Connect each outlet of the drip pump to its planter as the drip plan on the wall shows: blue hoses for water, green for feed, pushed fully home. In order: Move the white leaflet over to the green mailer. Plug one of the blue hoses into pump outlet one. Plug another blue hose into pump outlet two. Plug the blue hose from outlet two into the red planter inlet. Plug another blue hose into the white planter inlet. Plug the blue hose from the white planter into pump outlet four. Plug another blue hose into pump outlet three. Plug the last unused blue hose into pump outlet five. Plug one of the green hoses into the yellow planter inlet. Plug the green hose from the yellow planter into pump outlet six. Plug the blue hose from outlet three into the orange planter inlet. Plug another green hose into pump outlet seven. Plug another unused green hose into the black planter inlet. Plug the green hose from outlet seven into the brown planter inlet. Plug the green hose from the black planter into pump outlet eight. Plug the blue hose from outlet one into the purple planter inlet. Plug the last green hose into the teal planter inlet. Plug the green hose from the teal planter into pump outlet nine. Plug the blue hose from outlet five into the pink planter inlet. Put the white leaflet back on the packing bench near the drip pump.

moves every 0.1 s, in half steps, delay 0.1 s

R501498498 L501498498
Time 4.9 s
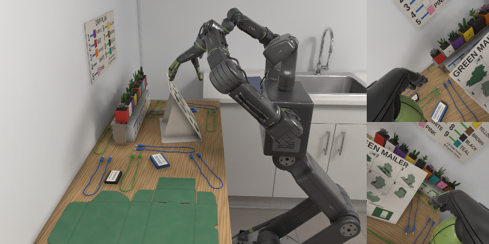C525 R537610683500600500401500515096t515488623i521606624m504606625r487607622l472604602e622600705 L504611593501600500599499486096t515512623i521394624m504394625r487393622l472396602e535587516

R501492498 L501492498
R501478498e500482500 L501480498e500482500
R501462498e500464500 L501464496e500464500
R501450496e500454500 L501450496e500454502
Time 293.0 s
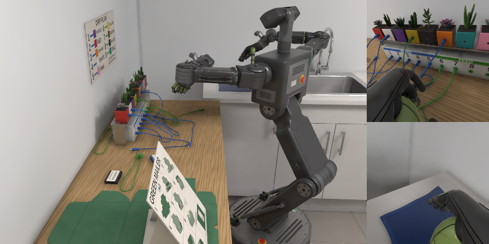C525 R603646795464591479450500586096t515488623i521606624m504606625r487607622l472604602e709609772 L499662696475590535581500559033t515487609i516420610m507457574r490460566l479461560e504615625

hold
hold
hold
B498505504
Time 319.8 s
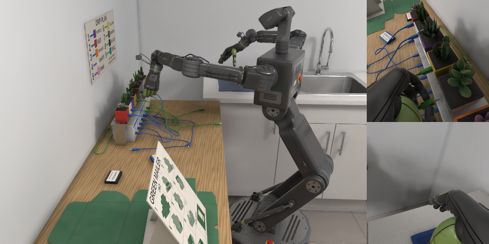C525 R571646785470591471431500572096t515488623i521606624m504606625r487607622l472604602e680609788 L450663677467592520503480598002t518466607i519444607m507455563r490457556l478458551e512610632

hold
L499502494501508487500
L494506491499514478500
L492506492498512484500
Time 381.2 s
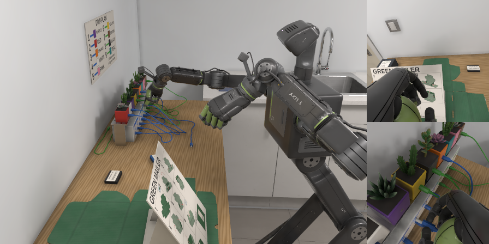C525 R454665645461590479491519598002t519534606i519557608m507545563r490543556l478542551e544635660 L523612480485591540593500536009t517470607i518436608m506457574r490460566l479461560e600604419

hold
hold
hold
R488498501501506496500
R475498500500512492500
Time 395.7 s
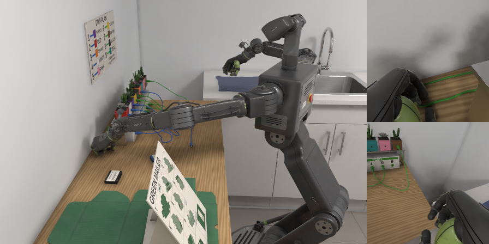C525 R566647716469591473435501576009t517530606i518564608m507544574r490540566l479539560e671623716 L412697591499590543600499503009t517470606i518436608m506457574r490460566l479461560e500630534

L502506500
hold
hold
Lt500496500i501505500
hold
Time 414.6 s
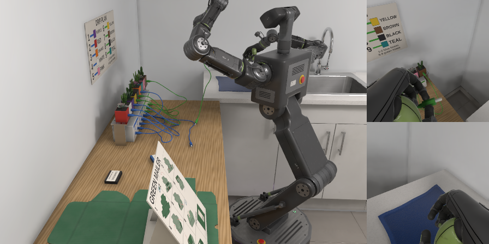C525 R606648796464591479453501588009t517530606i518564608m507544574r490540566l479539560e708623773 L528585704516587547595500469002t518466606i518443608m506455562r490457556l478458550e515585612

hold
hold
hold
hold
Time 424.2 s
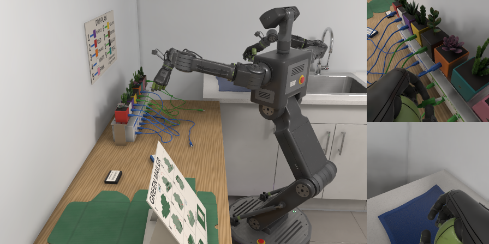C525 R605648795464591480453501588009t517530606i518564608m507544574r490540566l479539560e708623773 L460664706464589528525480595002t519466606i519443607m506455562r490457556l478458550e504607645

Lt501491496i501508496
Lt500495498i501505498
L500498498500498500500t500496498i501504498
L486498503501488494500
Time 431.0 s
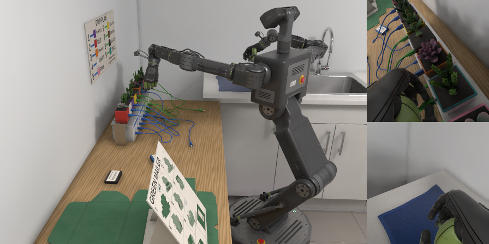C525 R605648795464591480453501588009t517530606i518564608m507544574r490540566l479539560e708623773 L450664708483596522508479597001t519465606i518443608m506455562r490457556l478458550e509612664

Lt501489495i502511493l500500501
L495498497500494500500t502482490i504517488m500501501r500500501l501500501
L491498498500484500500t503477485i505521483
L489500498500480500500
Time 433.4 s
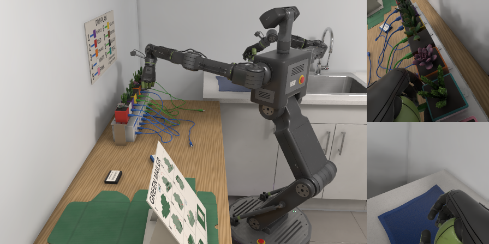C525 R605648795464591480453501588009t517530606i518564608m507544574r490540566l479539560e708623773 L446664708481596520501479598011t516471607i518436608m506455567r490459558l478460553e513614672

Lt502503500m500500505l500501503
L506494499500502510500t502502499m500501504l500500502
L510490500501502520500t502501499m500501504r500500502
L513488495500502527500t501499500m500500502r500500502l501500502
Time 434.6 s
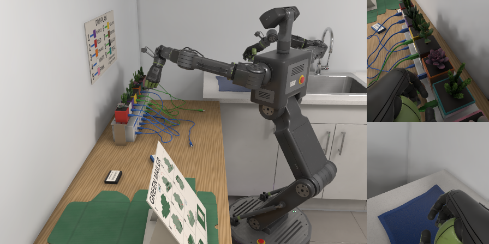C525 R605648795464591480453501588009t517530606i518564608m507544574r490540566l479539560e708623773 L448661708459589522509480598009t518470606i517436608m506456574r490460566l478461560e507608657

L495514503500496500500
L496516501
L498512499
hold
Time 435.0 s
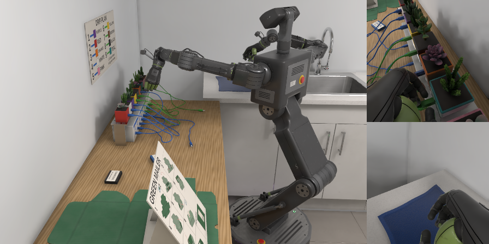C525 R605648795464591480453501588009t517530606i518564608m507544574r490540566l479539560e708623773 L447665709459589521507480598009t518470606i517436608m506456574r490460566l478461560e507610659

Lm500500501
Lt500496500i501505499
Li501506499
Lt500496500
Lt500501500i501505500
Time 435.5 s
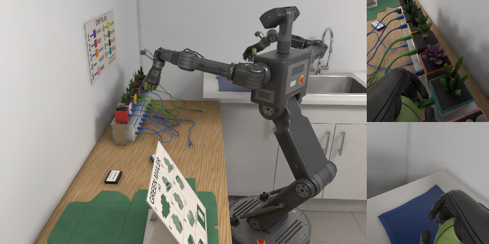C525 R605648795464591480453501588009t517530606i518564608m507544574r490540566l479539560e708623773 L447665709459589521507480598004t518467606i518440608m506456574r490460566l478461560e507610659

Lt500503500i500505500
Lt500498498i500503498
Lt501487494i502509494m500500497r500500498l501500498
Lt502479489i504516488r500500497
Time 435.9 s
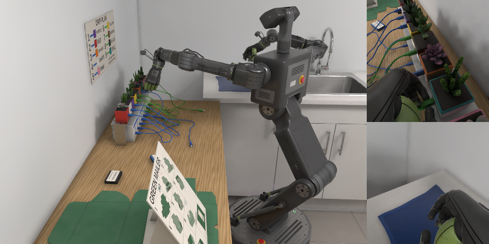C525 R605648795464591480453501588009t517530606i518564608m507544574r490540566l479539560e708623773 L447665709459589521507480598003t518468606i519443607m506456574r490460566l478461560e507610659

L501498498t503478487i504519486m500500497l501500497
L501496498500494500500i504521486m500500497r500500497
L503494497500488500500t503479487m500500497r500500497l500500498
L503494497502486500500m500500497r500500497l500500498
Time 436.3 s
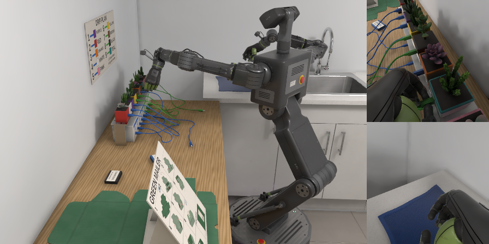C525 R605648795464591480453501588009t517530606i518564608m507544574r490540566l479539560e708623773 L447665709458589520504480598000t518465605i519444607m506456570r490460562l479460556e508611661

L503496497502486500500m500500497r500500497l500500498
L500496498500488500500
L495496497500488500500m500500497r500499497l500499498
L493496497
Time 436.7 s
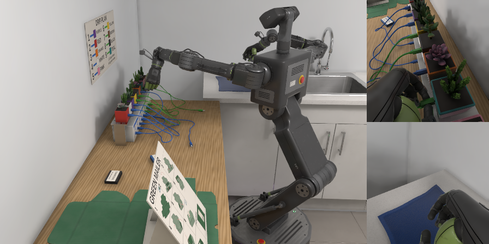C525 R605648795464591480453501588009t517530606i518564608m507544574r490540566l479539560e708623773 L447664709457589516495480598000t517464606i519444607m507456567r490460559l479460554e509612665

L489498496i505521484m500500497l500499498
L485498497m500499498r499499498l500499498
L481498498
L484498500
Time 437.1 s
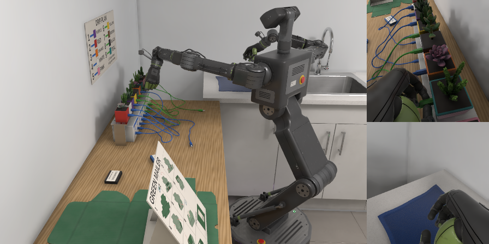C525 R606647795464591480453501588009t517530606i518564608m507544574r490540566l479539560e708623773 L446664709457589515492480598000t515464605i519443607m507456563r490458557l478459551e510613668

L484498504t506479487i505521485r500498499
L484496502
L485494499
L485494495
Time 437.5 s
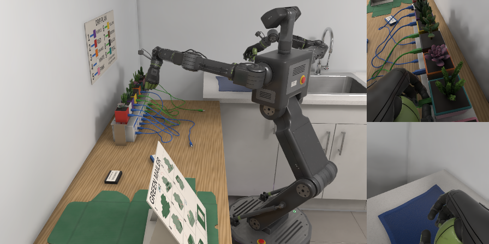C525 R606647795464591480453501588009t517530606i518564608m507544574r490540566l479539560e708623773 L446664709457589515492480598000t514463605i518443608m507455563r490457555l478459551e511613668

L484494491
L486498491
L486500493
L485502495
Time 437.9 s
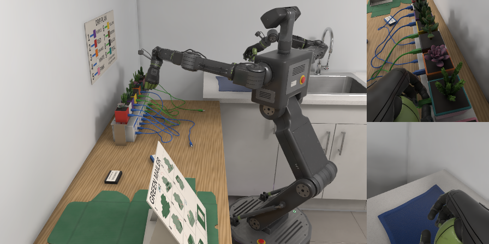C525 R606648795464591480453501588009t517530606i518564608m507544574r490540566l479539560e708623773 L446664709456589515493480598000t514463605i518443607m507455563r490457555l478459551e510613667

L485502499
L486500503
L487498505
L494496501500506500500
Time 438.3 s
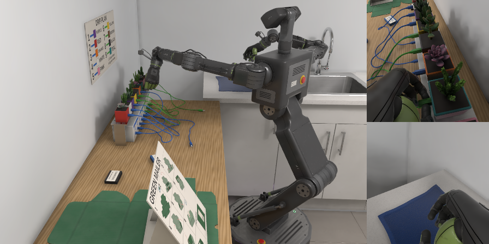C525 R606647795464591480453501588009t517530606i518564608m507544574r490540566l479539560e708623773 L446664709456589515492480598000t514463604i518443607m507455563r490457555l478459551e511614669

L503496495500512500500t505484491i504518489
L504498493t501493497i501508497
Lt499500499i500499500
Lt499502500i500497500
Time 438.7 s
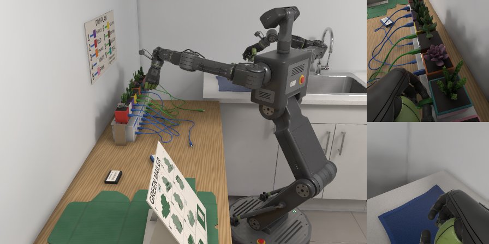C525 R605648795464591480453501588009t517530606i518564608m507544574r490540566l479539560e708623773 L447664709457589517497480598000t515464605i518443608m507455563r490457555l478459551e509612664

Lt499504500i500496499
L501498496t500506502i499495500m500501504r500501502l501502502
Lt502506501i499495500m500500506r500502506l501502505
Lt503502500i500498500m500500506r500502504l501502505
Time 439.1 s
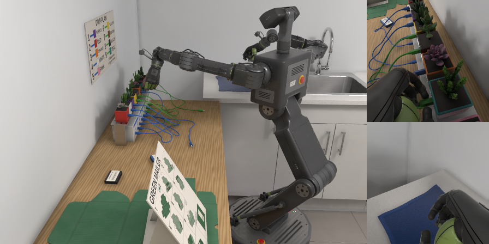C525 R605648795464591480453501588009t517530606i518564608m507544574r490540566l479539560e708623773 L447664709457589517497480598008t514470606i518437608m507456565r490457557l479460552e509612664

L501496498500502500500t502500500m500500506r500503504l500501503
L505492497500506500500t501499500m500501505r500501505l500500502
L511486495500512500500l500500502e495482479
L513482495500514500500m500500502r500499503
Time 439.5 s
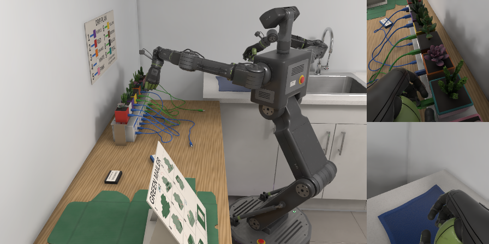C525 R605648795464591480453501588009t517530606i518564608m507544574r490540566l479539560e708623773 L448663709458589518500480598009t517471606i518436607m507456573r490460563l478461557e508610661

L515484494502514500500r500500502l500500502
L509490496502510500500
L503496497500504500500
hold
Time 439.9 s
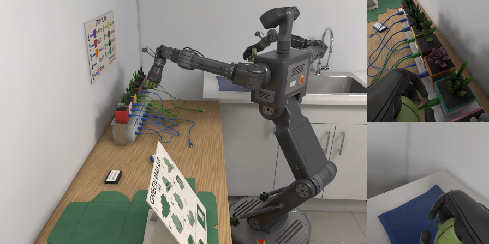C525 R605647795464591480453501588009t517530606i518564608m507544574r490540566l479539560e708623773 L450661709459589522509480598009t517470606i518436607m507456574r490460566l478461559e507608657

hold
L526486496500508500500
L552474492498516500500
L565478489495526503500
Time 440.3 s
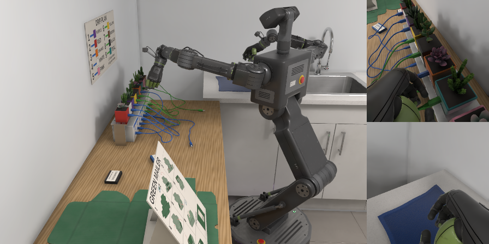C525 R605648795464591480453501588009t517530606i518564608m507544574r490540566l479539560e708623773 L453659709460589523513480597009t517470606i518436607m507456574r490460566l478461559e506605652

L570494490491536504500
L570502490489542505500e496482458
L568504492489542505500
L566504493489542505500
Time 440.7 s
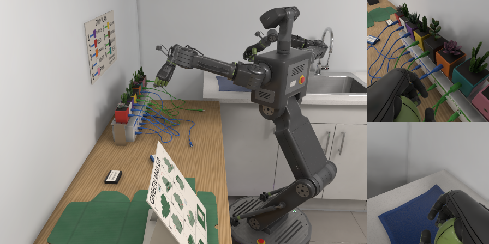C525 R605647795464591480453501588009t517530606i518564608m507544574r490540566l479539560e708623773 L468658707464589527539488591009t517470606i518436607m507456574r490460566l478461559e505601642

L566506493487542505500
L566504491489540505500
L562504492489538505500
L539502493493524504500
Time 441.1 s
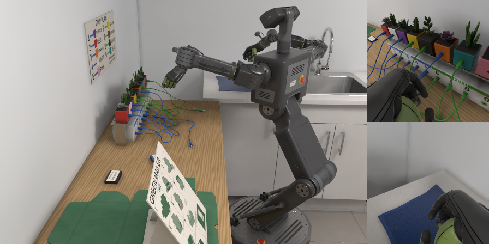C525 R605648795464591480453501588009t517530606i518564608m507544574r490540566l479539560e708623773 L483659706469590530566498575009t517470606i518436607m507456574r490460566l478461559e505601637

hold
hold
hold
hold
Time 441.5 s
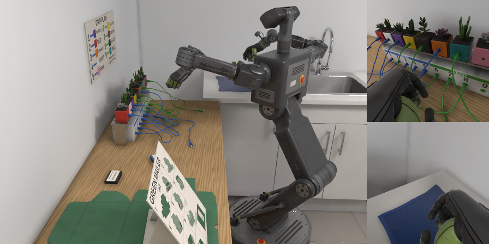C525 R605648795464591480453501588009t517530606i518564608m507544574r490540566l479539560e708623773 L486660706470591530571500570009t517470606i518436607m507456574r490460566l478461559e505600637

hold
B500500502
B500501509
B499503520
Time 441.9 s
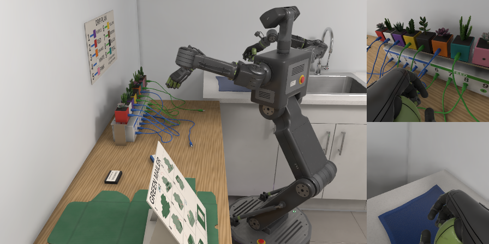C525 R604648795464591479452501588009t517530606i518564608m507544574r490540566l479539560e707623773 L486660704470591530570500571009t517470606i518436607m507456574r490460566l478461559e505600635

B499505530
B498507540
B498508549
B497509557
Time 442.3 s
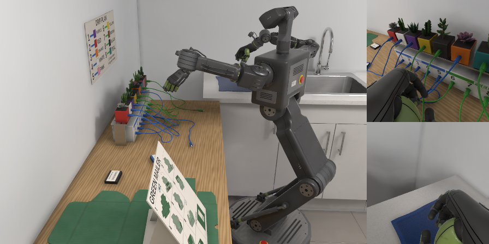C525 R587648789467591475442501581009t517530606i518564608m507544574r490540566l479539560e692623780 L481660685467591526561500579009t517470606i518436607m507456574r490460566l478461559e508601619

B497510563
B496511569
B496511574
L501498498 B496512578
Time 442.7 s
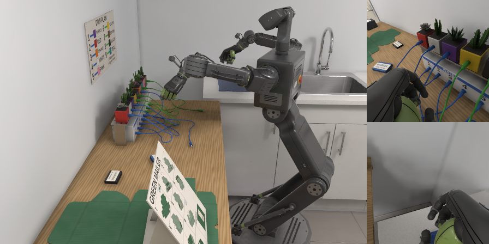C525 R561648773473591469426501568009t517530606i518564608m507544574r490540566l479539560e665623786 L478660650462591519544500590009t517470606i518436607m507456574r490460566l478461559e518600591

B496512579
B496512580
B496512579
B497512577
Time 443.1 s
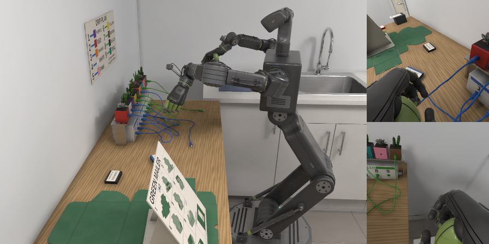C525 R534648749481591463412501548009t517530606i518564608m507544574r490540566l479539560e633623787 L483660609459591509521500598009t517470606i518436607m507456574r490460566l478461559e537600562

B497511573
B497511569
B497510562
B497509555
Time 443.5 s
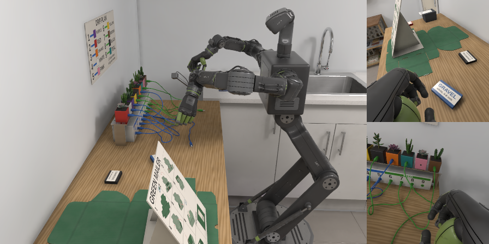C525 R516648723489591460404501529009t517530606i518564608m507544574r490540566l479539560e605623780 L496660576458591500500500600009t517470606i518436607m507456574r490460566l478461559e558600541

B497507547
B498506538
B499504528
B499503518
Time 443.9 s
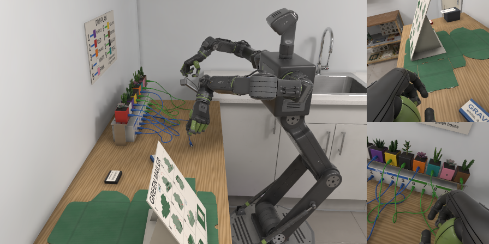C525 R509647707494591459401501517009t517530606i518564608m507544574r490540566l479539560e590623775 L506660558458591495488500599009t517470606i518436607m507456574r490460566l478461559e572600531

hold
hold
hold
hold
